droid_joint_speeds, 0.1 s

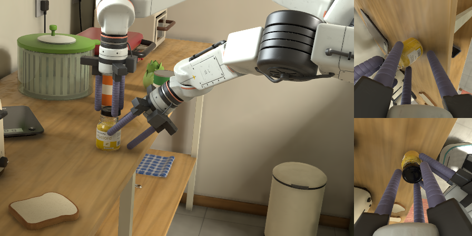R joints 116 47 49 83 86 86 -130, 676 -354 106, 0 0 -100, -75 -66 0, 49. L joints 95 -21 62 66 41 58 -20, 649 -343 44, 64 -29 -71, -64 29 -71, 61. Torso joints 780. Camera 808 1031 573, -20 -92 -33, -98 18 8

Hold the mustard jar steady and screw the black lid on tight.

[-0.05, -0.02, 0.01, -0.06, 0.01, -0.03, -0.02, 0.60, 0.00, 0.00, 0.00, 0.00, 0.00, 0.00, 0.00, 0.51, 0.000]
